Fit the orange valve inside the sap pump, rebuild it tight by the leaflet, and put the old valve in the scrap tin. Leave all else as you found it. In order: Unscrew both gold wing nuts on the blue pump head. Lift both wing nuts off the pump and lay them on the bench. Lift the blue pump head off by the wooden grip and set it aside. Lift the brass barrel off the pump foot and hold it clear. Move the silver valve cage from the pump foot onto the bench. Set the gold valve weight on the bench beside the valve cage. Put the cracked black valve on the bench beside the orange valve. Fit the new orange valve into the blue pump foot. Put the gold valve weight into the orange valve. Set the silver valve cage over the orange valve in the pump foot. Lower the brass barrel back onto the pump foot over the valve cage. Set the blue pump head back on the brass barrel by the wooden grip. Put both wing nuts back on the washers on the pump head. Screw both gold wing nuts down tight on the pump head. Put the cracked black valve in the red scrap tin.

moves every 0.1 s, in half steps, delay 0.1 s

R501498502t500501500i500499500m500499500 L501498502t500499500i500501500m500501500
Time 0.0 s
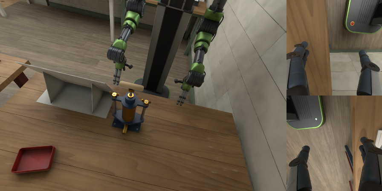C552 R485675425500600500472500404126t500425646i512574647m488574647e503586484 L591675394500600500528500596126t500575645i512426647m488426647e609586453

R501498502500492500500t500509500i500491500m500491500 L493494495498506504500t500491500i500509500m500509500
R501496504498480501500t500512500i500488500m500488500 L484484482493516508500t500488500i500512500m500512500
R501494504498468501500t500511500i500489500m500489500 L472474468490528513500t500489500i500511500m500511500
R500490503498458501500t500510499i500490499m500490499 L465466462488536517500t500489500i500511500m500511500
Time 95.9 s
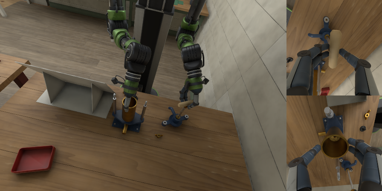C552 R504633343500600501522499598075t500454646i512545647m488545647e480600438 L575632346508597476532474409021t500519646i512481647m488482647e582603457

R453444509500502500500t500498500 Lt500499500i500501500m500501500
R429444512498504501500 Lt500494498i500505498m500505498
R409442518500506500500 Lt500488495i500509496m500510496
R396442524500506500500 Lt500484493i500513495m500513495
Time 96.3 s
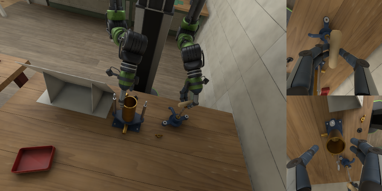C552 R497624344500600500523500597082t500450646i512549646m488549647e479600438 L575632346508597476532475409019t500518646i512482647m488483647e582603457

R399446531500506500500 L501486502502500499500m500513495
R407454536500506500500 L501472502504500502500t500485494i500513496m500513495
R419462537500506500500 L500448500507500503500
R434470535 L497426499507500503500
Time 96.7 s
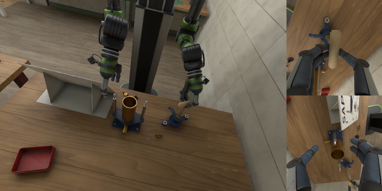C552 R480615348500600500526500596082t500450646i512549646m488549647e474601440 L575632346508597477532476408016t500516645i512482647m488483647e582603457

R457482525 L492396503508500502500
R479490516501502502500 L487380506508500502500
L478374510507502503500i500515494m500515494
L466378514507506503500
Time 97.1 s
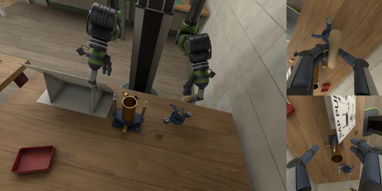C552 R472612352500600500528500596082t500450646i512549646m488549647e472601443 L574615346506598482533481407016t500515645i512482647m488483647e579604445

L449384521504510502500
L435390528503514501500
L419400533500520500500
L409410537500522500500
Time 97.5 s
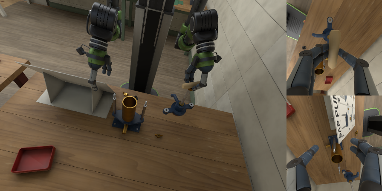C552 R472612352500600500529500596082t500450646i512549646m488549647e472601442 L567599348505599484528483406016t500515645i512482647m488483647e577604437

L402420539501524502500
L397426540501526502500
L393434537503528501500
L389440535500528500500
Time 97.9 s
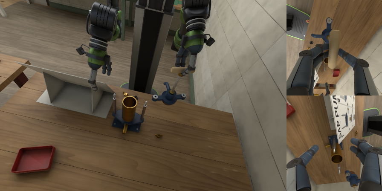C552 R472611352500600500529500596082t500450646i512549646m488549647e472601442 L551586354503598483515483403016t500515645i512482647m488483647e570602428

L385450531501530502500
L381458526501530502500
R499498503 L383468513501530502500
L388476500501528502500
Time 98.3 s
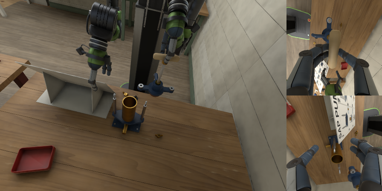C552 R472612352500600500529500596082t500450646i512549646m488549647e472601442 L532578358500598483498483402016t500515645i512482647m488483647e560599421

L400484481501524502500
L414488465501518502500
L430492450500512500500
L447496444
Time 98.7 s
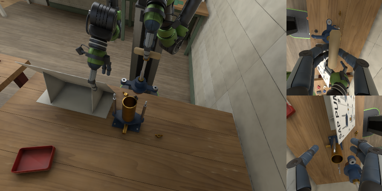C552 R471612352500600500529500596082t500450646i512549646m488549647e472601442 L512576355498599484483484403016t500515645i512482647m488483647e550594415

L463498445
L477498453
L486494466
L492494479t500488495m500516493
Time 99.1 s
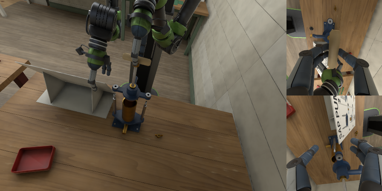C552 R471612352500600500529500596082t500450646i512549646m488549647e472601442 L506577346498599484481484403016t500515645i512482647m488483647e547592412

L496492490
hold
hold
hold
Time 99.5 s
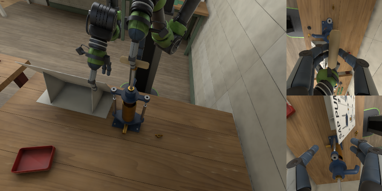C552 R471612352500600500529500596082t500450646i512549646m488549647e472601442 L504577343497599484481483403016t500515645i512482647m488483647e546591410

hold
hold
hold
R502498503 L505492504
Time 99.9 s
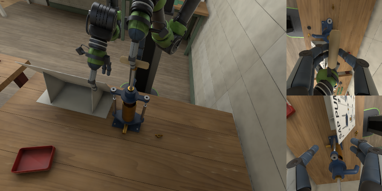C552 R471612352500600500529500596082t500450646i512549646m488549647e472601442 L504577343497599484481483403016t500515645i512482647m488483647e546591410

hold
hold
hold
hold
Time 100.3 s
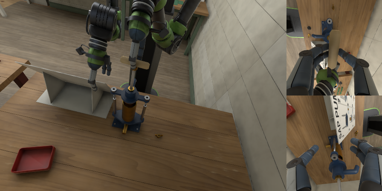C552 R471612352500600500529500596082t500450646i512549646m488549647e472601442 L505577343497599484481483403016t500516645i512482647m488483647e547591410

hold
hold
L502494503
L502496503
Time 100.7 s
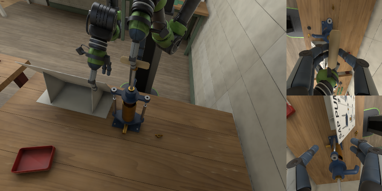C552 R471612352500600500529500596082t500450646i512549646m488549647e472601442 L505577343497599484481483403016t500516645i512482647m488483647e547591410

L502498503
L502498503
L502498503
L502500503
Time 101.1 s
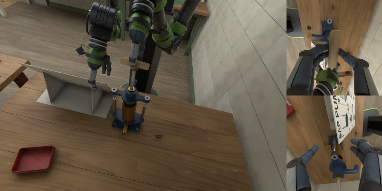C552 R471612352500600500529500596082t500450646i512549646m488549647e472601442 L505578343497599484481483403016t500516645i512482647m488483647e547592411

L502504503
L502508503
L502508503
L502508503
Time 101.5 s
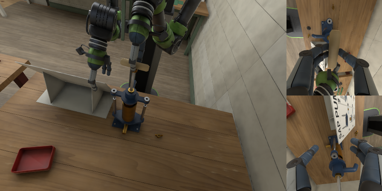C552 R471612352500600500529500596082t500450646i512549646m488549647e472601442 L505580343497599483481483403016t500515645i512482647m488483647e548592411

hold
L502498503
hold
hold
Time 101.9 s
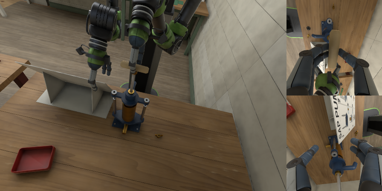C552 R471612352500600500529500596082t500450646i512549646m488549647e472601442 L505582343497599484481483403016t500516645i512482647m488483647e549593413

hold
L500500504
L500512504
L500522504
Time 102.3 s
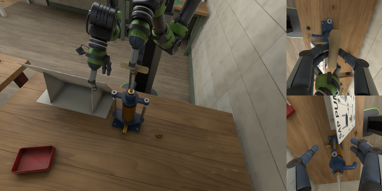C552 R471612352500600500529500596082t500450646i512549646m488549647e472601442 L505582343497599483481483403016t500516645i512482647m488483647e549593413

L500528504
L500532504t500489496i500516493
L500540504
L500552504
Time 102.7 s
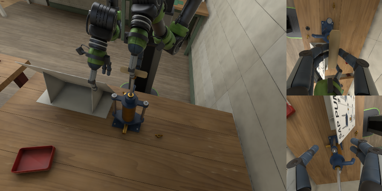C552 R471612352500600500529500596082t500450646i512549646m488549647e472601442 L505589343497599483481483403015t500516645i512483646m488484647e553596416

L502566503
L502576503t500487496i500513495
L503568501501500502500
L502556503
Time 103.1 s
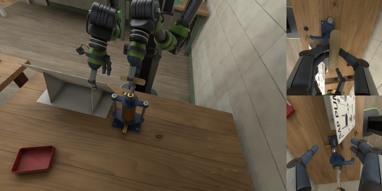C552 R471612352500600500529500596082t500450646i512549646m488549647e472601442 L504601343497599484481483403015t500516645i512484646m488485646e557599422

L502542503
L502524503
hold
hold
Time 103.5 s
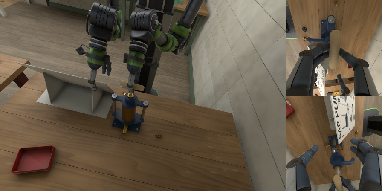C552 R471612352500600500529500596082t500450646i512549646m488549647e472601442 L505607343497599484481484403015t500516646i512484646m488485646e560600424

hold
Rt500504500i500496500m500496500 L501498502t500490496i500510496m500510496
Rt500512500i500488500m500488500 Lt500497499i500503499m500503499
Rt500512500i500488500 Lt500501500i500499500m500499500
Rt500512500i500488500m500488500 Lt500502500i500498500m500498500
Rt500512500i500488500m500488500 Lt500503500i500497500m500497500
